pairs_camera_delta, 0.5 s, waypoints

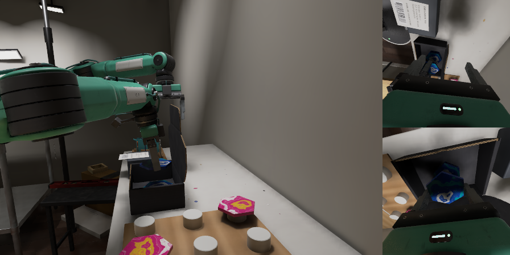R -113 108 768, 17 96 21, -22 -17 96, 85. L -89 -38 918, 8 100 -3, 98 -7 21, 104. Base. Camera 345, -3 -98 -17

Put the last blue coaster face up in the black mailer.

R: position x=-1 y=-1 z=+5 rotation rx=+0.3 ry=+0.0 rz=-0.1 grip=-9 | L: position x=+0 y=+0 z=-1 rotation rx=+0.1 ry=+0.0 rz=+0.0 | base forward=+0 left=+0 turn_left=+0.0
